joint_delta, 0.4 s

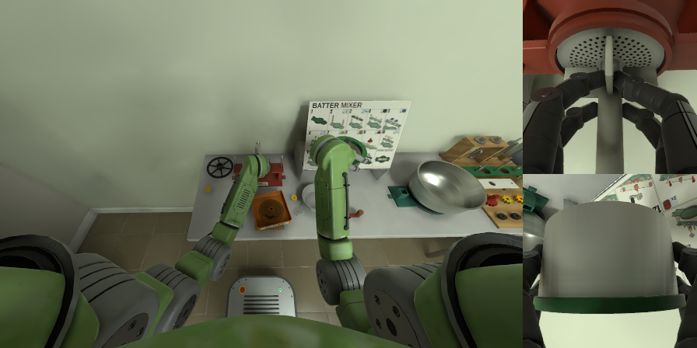R joints -5 -30 74 87 108 112 88, 532 -306 328, 55 -54 -64, 70 72 0, 112, tips 19 -65 149, 18 62 148, -18 68 146, -18 -71 145. L joints -24 8 19 84 141 86 84, 638 11 147, 66 -4 -75, 8 100 1, 0, tips 18 7 146, 18 -8 146, -18 -16 146, -18 18 146. Torso joints 837. Base. Head 0 55. Camera 107 -2 813, 58 0 -82, 0 -100 0

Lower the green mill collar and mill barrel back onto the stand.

R499500501500499501500485t499537502i501442494m501474505r501527505 L501500496496503491504500t501500500i500501500m500501500r500499500 B500500500 E500500
